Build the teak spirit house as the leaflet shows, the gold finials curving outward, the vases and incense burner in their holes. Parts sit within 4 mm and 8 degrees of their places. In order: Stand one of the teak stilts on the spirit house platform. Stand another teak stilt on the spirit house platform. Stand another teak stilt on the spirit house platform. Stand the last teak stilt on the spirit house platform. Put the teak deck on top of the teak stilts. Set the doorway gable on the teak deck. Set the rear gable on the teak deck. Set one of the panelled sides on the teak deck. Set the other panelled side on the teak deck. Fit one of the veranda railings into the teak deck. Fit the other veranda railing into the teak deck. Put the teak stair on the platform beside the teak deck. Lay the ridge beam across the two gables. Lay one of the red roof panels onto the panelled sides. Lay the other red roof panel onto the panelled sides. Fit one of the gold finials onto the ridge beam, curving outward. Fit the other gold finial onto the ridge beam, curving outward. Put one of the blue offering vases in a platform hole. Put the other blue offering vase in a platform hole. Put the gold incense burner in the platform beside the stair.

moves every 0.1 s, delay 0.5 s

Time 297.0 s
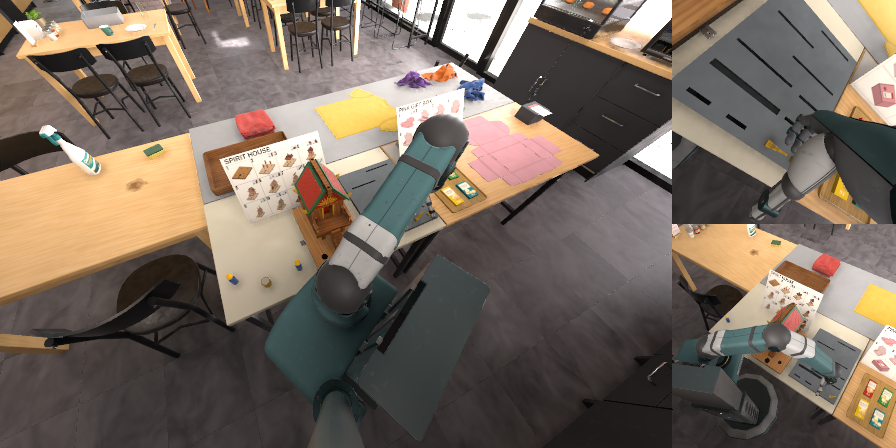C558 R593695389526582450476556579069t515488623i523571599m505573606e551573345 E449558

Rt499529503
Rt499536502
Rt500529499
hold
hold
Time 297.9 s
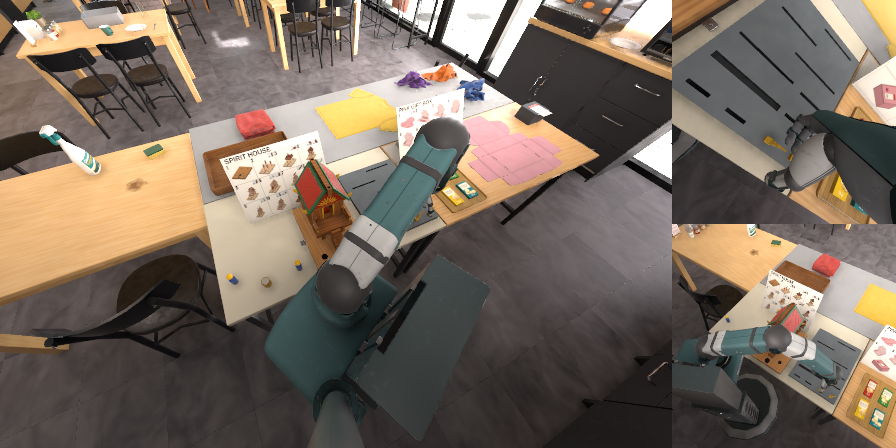C558 R594695389527582450475556579028t515528625i523571599m505573606e551574345 E449558

R500509501
R500516500501500499500
R501521500
R501521500
R500519500500500500500
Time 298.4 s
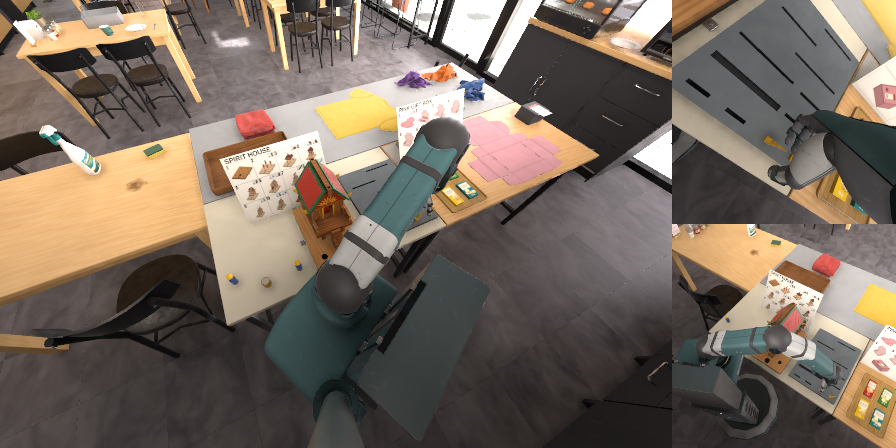C558 R594696389526582450475556579026t515531624i523571599m505573606e551574345 E449558

R500514498
R500508498500501500500
R500503498
hold
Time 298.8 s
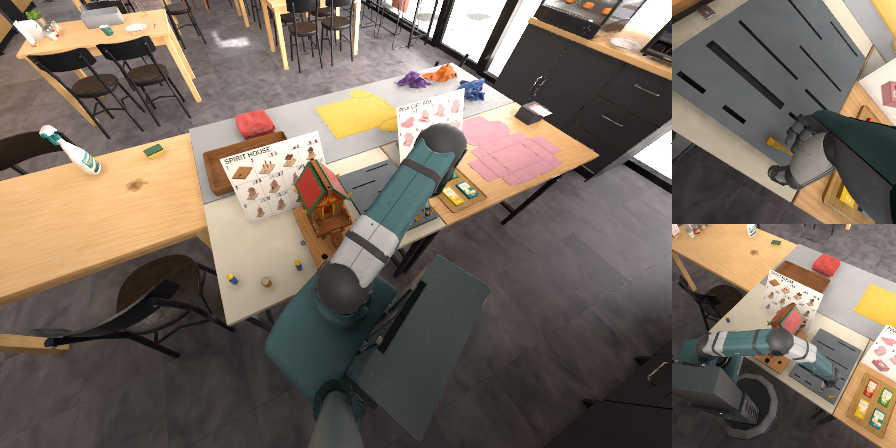C558 R594704389527583451475556579026t515531624i523571599m505573606e553579347 E449558

hold
R500500500t500506500
Rt502518495
Rt503519493
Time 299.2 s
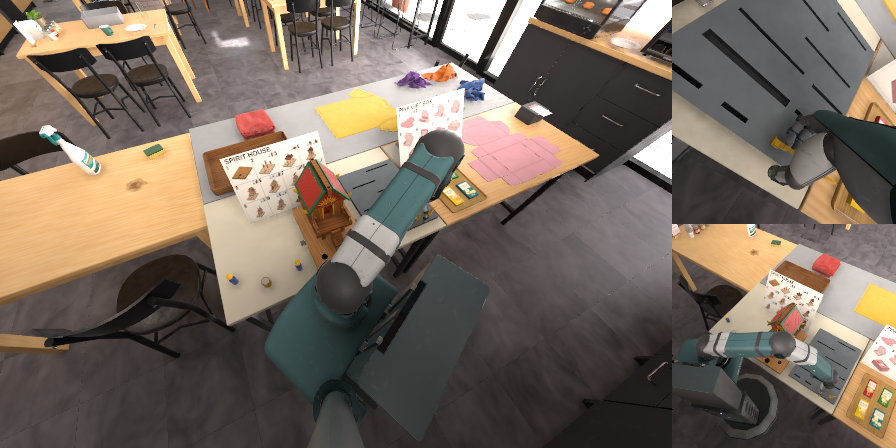C558 R594708389526583450476556579026t515531624i523571599m505573606e554582348 E449558

Rt504519492
Rt503516493
Rt502513494
Rt502510495
Rt503513493
